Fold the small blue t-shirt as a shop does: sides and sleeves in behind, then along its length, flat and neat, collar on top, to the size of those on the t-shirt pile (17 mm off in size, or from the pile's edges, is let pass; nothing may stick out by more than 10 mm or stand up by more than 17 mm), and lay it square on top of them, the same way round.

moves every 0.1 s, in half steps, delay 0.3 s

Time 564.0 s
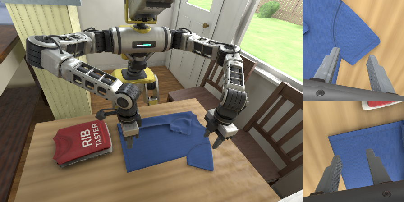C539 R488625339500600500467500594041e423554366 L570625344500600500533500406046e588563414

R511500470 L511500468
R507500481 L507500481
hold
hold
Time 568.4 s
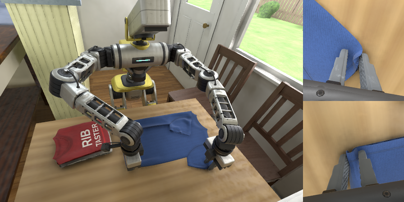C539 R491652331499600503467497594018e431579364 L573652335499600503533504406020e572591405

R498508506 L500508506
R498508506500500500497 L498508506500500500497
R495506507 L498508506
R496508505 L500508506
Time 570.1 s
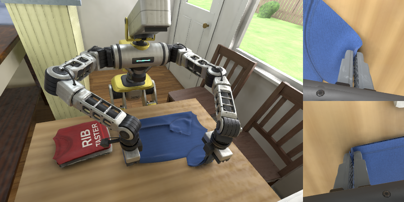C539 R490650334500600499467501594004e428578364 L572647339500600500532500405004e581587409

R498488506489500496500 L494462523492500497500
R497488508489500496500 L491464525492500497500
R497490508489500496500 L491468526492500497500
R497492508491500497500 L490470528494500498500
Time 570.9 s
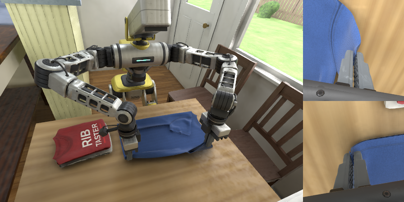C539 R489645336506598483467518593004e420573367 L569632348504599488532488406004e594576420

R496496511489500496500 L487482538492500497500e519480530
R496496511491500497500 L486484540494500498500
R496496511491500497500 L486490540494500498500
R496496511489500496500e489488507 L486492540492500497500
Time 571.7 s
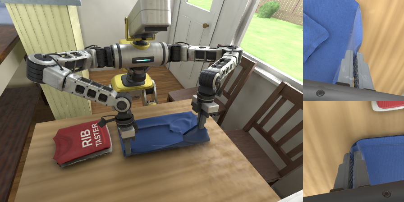C539 R488643341512594467469535588004e414570370 L563624365508597476531475408004e603570433

R496500511491500497500 L487508538494500498500
R496502511491500497500 L487514536492500497500
R496504511489500496500 L487516536492500497500
R496504511489500496500 L488518534492500497500
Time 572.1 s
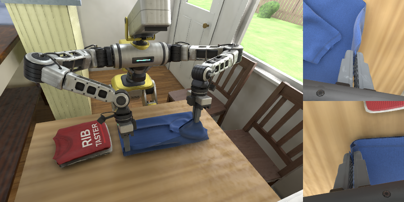C539 R487643344515590459470543585004e411570371 L560625373510595471531470410004e607570438

R496506511489500496500 L489522532492500497500
R497506509489500496500 L489524530492500497500
R497506509491500497500 L490526528494500498500e502504505
R497506508491500497500 L491528526494500498500
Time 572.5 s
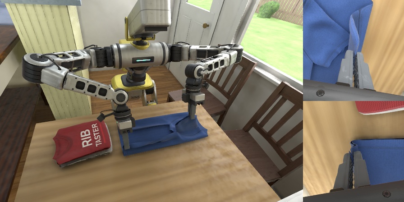C539 R486643346517586452472551581004e409571371 L557628381512593465530463412004e609571442

R495508507489500496500 L491530525492500497500
R497508508489500496500 L492534523492500497500
R498508506489500496500 L493536521492500497500
R499510504489500496500 L493538519492500497500
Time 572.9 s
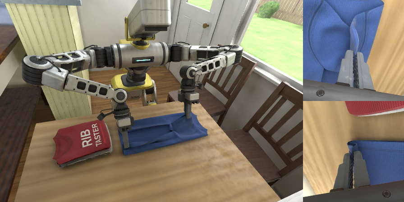C539 R485645348519582445473558577004e408573371 L555634387513591461530458414004e610573443

R499512502489500496500e506508496 L495538515492500497500
R499512504491500497500e506508496 L496536511492500497500
L498524506
R499502502498500499500 L499508502498500499500
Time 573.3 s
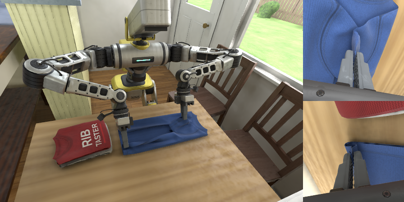C539 R485647349522576439475565572004e407576371 L554642391515588455529453417004e610577442

R500500500
hold
hold
R499500502 L499500504504500501500
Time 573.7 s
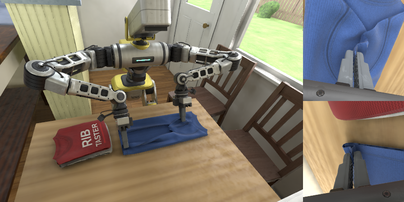C539 R485648349523573436476568569004e408577370 L553646392516587453528450418004e610580441

L497500509509500503500
R499500504 L496500511511500504500
R499500504500500500504 L497500509511500504504
R499500504502500501500 L497500508508500503500
R499500502504500501508 L499500504504500501505
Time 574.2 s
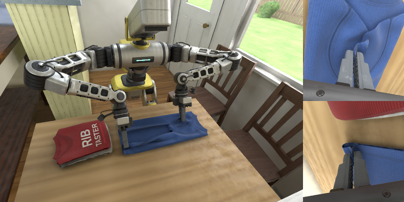C539 R485648350523573436476568569004e408577370 L553646393515588456529453417004e610580441

R499498502504500501500 L499500502502500501500
R499498502504500501506 L499500502504500501506
R499498502504500501500
R499498504506500502500 L499500502504500501500
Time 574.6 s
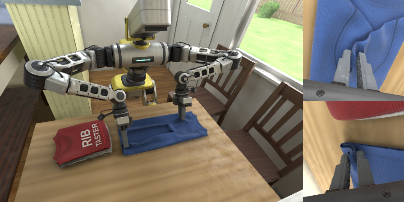C539 R484648350522574437476567570012e408577370 L552646395513591461530459414012e611579442

R497500509509500503500 L497500508506500502500
R494500517513500505500 L495500515509500503500
R493502521515500505500 L494500517511500504500
R492502523517500506500 L494502517511500504500
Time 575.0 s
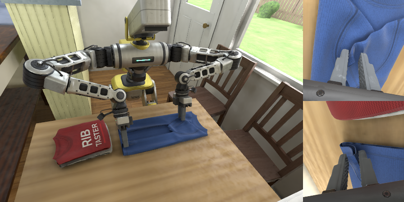C539 R484648351522577440475564572018e407576371 L552646395513592463530461413018e611579442

R492502523517500506500 L494502517511500504500
R492502523515500505500 L494502517511500504500
R493502521515500505500 L495500515511500504500e496492499
R493502521517500506500 L495500515511500504500
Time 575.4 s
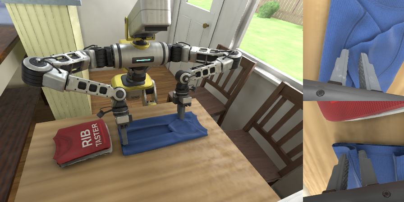C539 R483648355519583448473555579018e407574372 L551646399510595470531468410018e611579442

R493502521517500506500 L494502517511500504500
R493500521516500508500 L495500515511500504500
R496488511518500508500e506482502 L497488508513500505500
R500474500525500509500e502472505 L500478500513500505500
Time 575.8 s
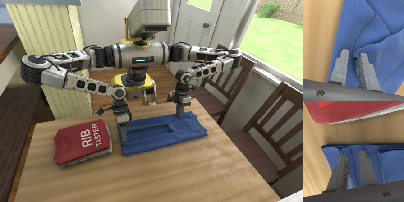C539 R481648360515590459471544585018e406573372 L550647402507597478532477408018e611578442

R501466496526500509500 L501474496511500504500
R501466496526500509500 L502472494511500504500
R501468496526500509500 L502472494511500504500
R501470496525500509500 L502474494511500504500
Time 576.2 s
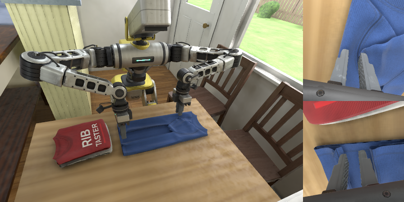C539 R480646362510596472468529590018e407569373 L549644404504599487533487406018e610576443

R501480498515500505500 L501484496
hold
hold
hold
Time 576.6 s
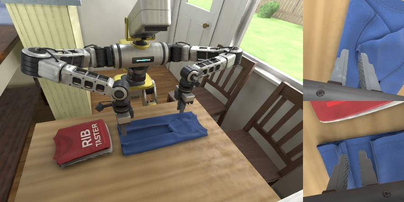C539 R480639361503600491467509594018e409567373 L550638403501600496533495406018e610574443

R507502486506500502497 L505502474504500501497
R514504471509500503492 L511504451506500502492
R517506464509500503500 L515506439508500503500
R516504465509500503497 L515504439506500502500e481502468
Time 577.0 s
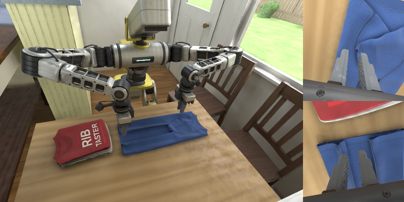C539 R480638361502600494467507594018e409566373 L550638402501600497533497406016e610574443

R516504465509500503500 L513504439506500502500e481500468
R514506465509500503500 L512506441506500502497e480500467
R510514472 L511514455
R507522481502500501495 L509522467500500500495
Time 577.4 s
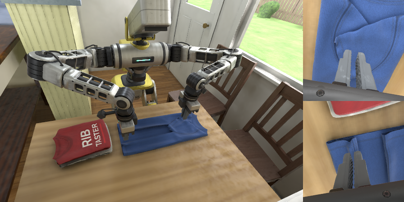C539 R484638354500600502467498594005e415568370 L553638389499600502533502406010e607575437

R505526485 L507526473
R505526485 L506526477
R502522494 L502522488
R499518504 L500518500
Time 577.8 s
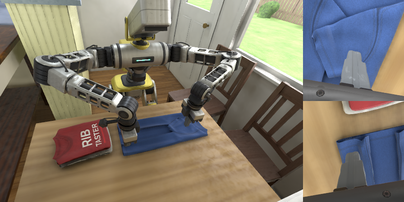C539 R486642348498600506467494594000e420570367 L555642380498600504533505406000e604576431

R497516508 L498514506
R497516508 L498514506
R497516508 L498516506
R497516508 L498516506
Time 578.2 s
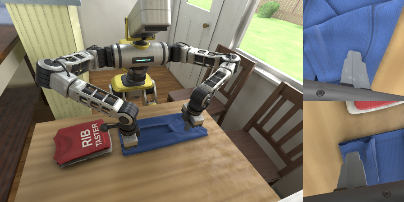C539 R486647347498600505467494594000e422573367 L555647378498600504533504406000e603579429

R497516508 L498516506
R498516506 L499514504
R499510504 L499510504
R499504502500500500510 L499506504500500500510
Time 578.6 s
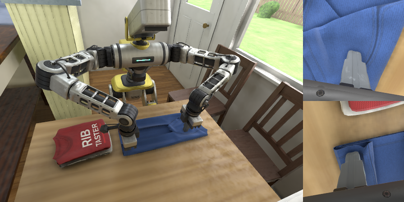C539 R486650349498600505467494594000e421574366 L555650379498600504533504406000e603580429

R499504504500500500508 L498504506502500501509
R498504506e499494502 L497504509502500501517
R498504506502500501505 L497506509
R497502508502500501510 L499504510500500500508
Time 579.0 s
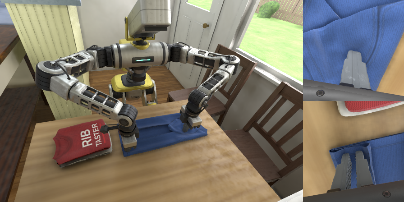C539 R486651350498600505467495594008e421575366 L555651380498600503533504406008e603581430

R495502507 L496504511
R496504505500500500506 L496506511502500501509
R497504508 L498504512
R497504508500500500506 L499504510503500499508
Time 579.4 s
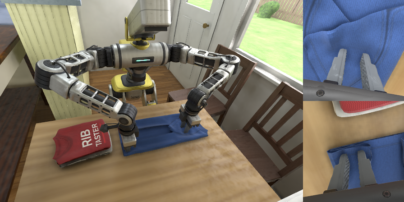C539 R485651351499600505467495594016e420574367 L554651381498600503533503406024e604581430

R497502508 L496504511
R496504505502500501505 L496506511502500501509
R495502507 L498504512
R497502508502500501506 L499504510502500501508
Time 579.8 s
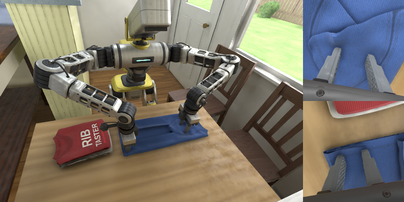C539 R485651352499600504467496594028e419574367 L553651383499600503533504406041e604581431

R497504508 L496504511
R498504506500500500505 L496504511502500501508
R497502508 L496504511
R497504508501500503506 L499504510502500501508e498496499
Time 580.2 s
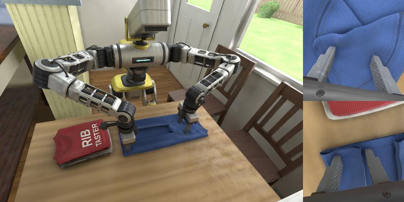C539 R484651354499600505467495594039e419573367 L553651385498600503533504406058e605581432

R495502507 L498504512e498496499
R495502507502500501505 L498506512503500499509e500498500
R495502507 L496504511
R498504506 L496504511
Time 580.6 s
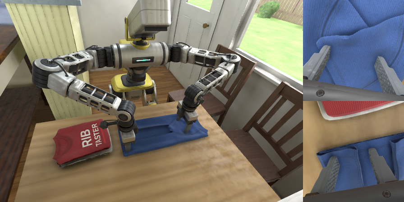C539 R484651355499600504467495594050e418573367 L552650387498600503533504406074e605581433

hold
hold
hold
R499490502 L501494503
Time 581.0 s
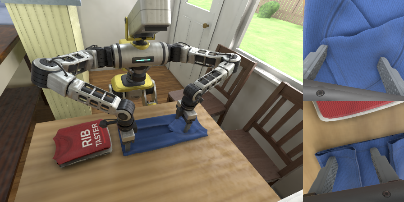C539 R484651356499600505467495594055e417573368 L551651389499600503533503406083e606580433

R499478502 L501482503
R500472500 L499474502
R500468500500498500497 L499470497500502500490
R498458506498488499500 L494460487497514501493
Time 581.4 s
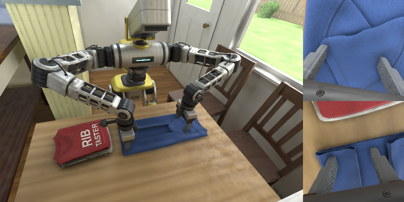C539 R483650356499600505467495594055e417573368 L551650389499600504533504406083e606580433

R496448511494476498497 L488448479496524501487
R495442515494470498500 L484442473494530498500
R494446517495468496500 L484446473494532498495
R496464518496466499500 L485464476496532499500e483480483
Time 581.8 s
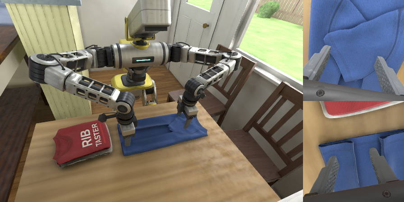C539 R483642357499600504462496592051e416570369 L551642388498600503527503404076e605577433

R496482518498466499497 L486482478500534500495e484486484
R498492518500464500500 L486492478500536500500
R497494520502464501500e497496503 L486494480500536500496
R497494520502464501500e499492504 L487494483500536500500
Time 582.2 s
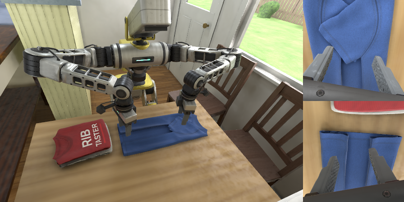C539 R482632361500600500440500580048e412566372 L547632383500600500503500400060e602572430

R497492520500464500497 L487492483500536500495
R498492518500464500500 L486492480500536500500
R498492518500464500500 L486494480500536500495
R497494520500464500500 L486494480500536500500
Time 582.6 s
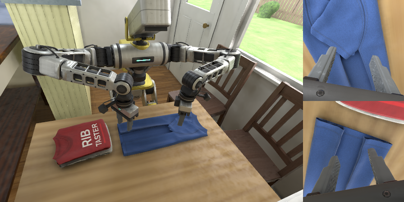C539 R482631365500600500421500561045e411565372 L544631378500600500476500403051e599572426

R497492520500464500500 L487492483500536500496
R498492518500464500500 L488492481500536500500
R498494518500466500497 L488494481497534501500
R498498512500480500500 L491496488498522499500
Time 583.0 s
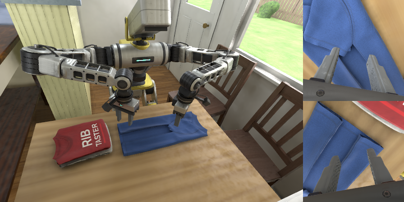C539 R481629369500600500407500537045e410565373 L541629374500600501451501413042e595572422

hold
R500500500 L500500500500500500500
R500500500502500501500
hold
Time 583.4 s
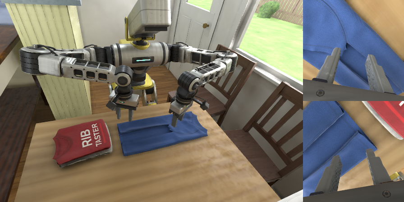C539 R481628372500600500402500519042e409565373 L539628371500600500434500425042e593573420

hold
B500500499
B500500489
B500500474
R498500499 L498500499 B500500463
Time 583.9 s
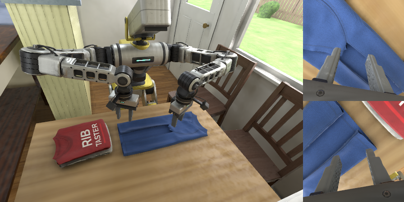C539 R481628372500600501402500519042e409565373 L539628371500600500434500425042e593573420

B500500464
B500500477
hold
L502500500
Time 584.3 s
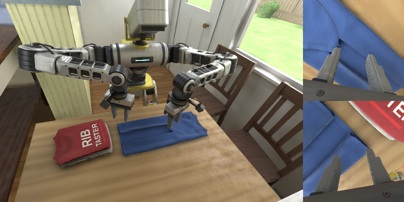C539 R474628373500600501403500525042e403565378 L533628368500600500430500429042e589573413

hold
hold
R500500500500498500500 L496500499500502500500
R503506503500486500500 L483502492500510500500
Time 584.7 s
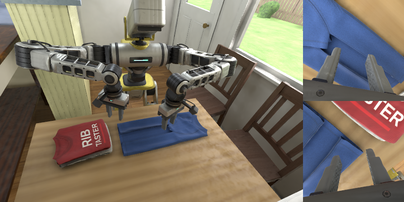C539 R470628373500600501404500529042e399565382 L529628366500600500427500432042e587573409

R506512508498474500500 L469504483502518500500
R508514510498468500500 L462504479502522500500
R508514510498466500500 L460504478501522502500
R508514508498466500500 L460504478501522502500
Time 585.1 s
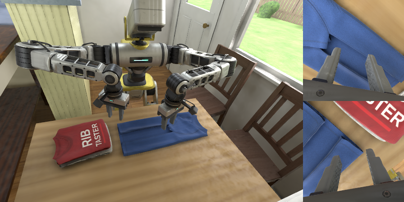C539 R471628374500600500403500525042e400566382 L527628366500600500425500434042e586573408

R508514508498466500500 L462504479502522500500
R508514508498466500500 L461504481500522500500
R508512508498466500500 L461504481500522502500
R508512510498466500500e509500496 L462504479501522502500
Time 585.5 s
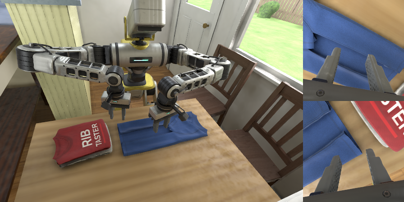C539 R472631375500600499400500501042e401568380 L519629361499600502415500447042e578575403

R508514508498470500500 L460506478502520500500
R503514505498482500500 L459512484500512500500e454500485
R500512502500492498500 L457518490500504498500
R500510500501498496500 L459520490
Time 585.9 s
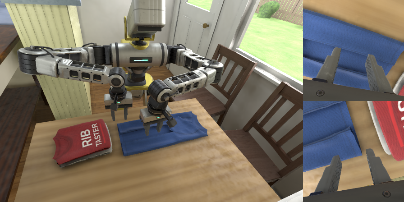C539 R474634377501600498403500475042e402569379 L511630357499600503408500462042e569576398

R500512500 L457522490500500498500
R500512500500502498500 L457520490500500498500
R500512500501502496500 L457520492500500498500
R500510500501500496500 L457520490499500498500
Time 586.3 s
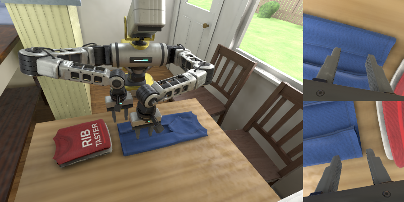C539 R475637378503600497406501467042e402570379 L502633354500600504406502467042e559578395

R500510500 L457522490499500498500
R500512500500500498500 L457520490501500496500
R500512500 L461520491
R500508500500500498500 L474512496
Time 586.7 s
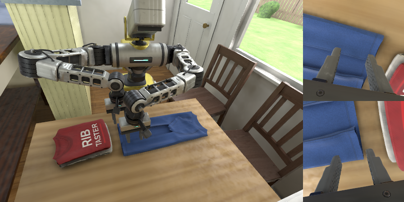C539 R475639378505600498406504467042e401572379 L492637352502600505406503467042e548581394

hold
L500500500
hold
L500502500
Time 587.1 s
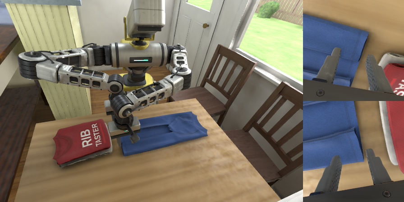C539 R475641378506600498406505467042e401573379 L485641350504600505406505467042e538584394

R500508500 L500508500
R500516500 L500516500
R500520500 L500520498
R500520500 L500522500
R498520500 L500520500
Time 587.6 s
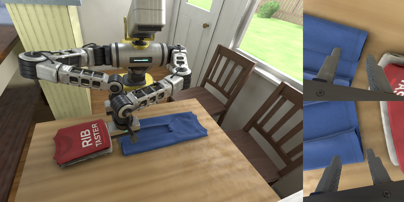C539 R475642378506600498406505467042e401574379 L484642350504600505406505467042e538584394

R498520500 L500520500e498506500
R500522500 L500520500e496502499
R500520500 L498520500
R500516500 L500516500
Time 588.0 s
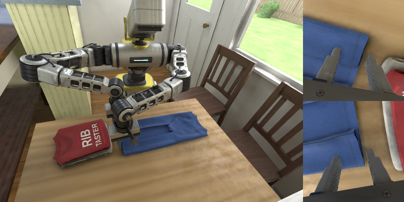C539 R475646378506600498406505467042e401576378 L485646350504600505406505467042e538586394

R500514500 L500514500
R500512500 L500512500
R500510500 L500510500
L500508500
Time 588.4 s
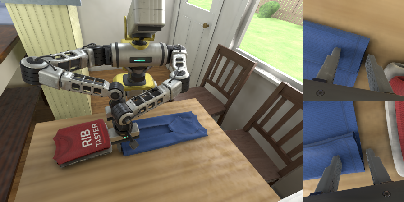C539 R475650378506600498406505467042e401578377 L484650350504600505406505467042e537588394

R500506500500500500496 L500506500500500500495
L502506500
R502506500501500502495 L504506501500500500494
R501506502 L504506501
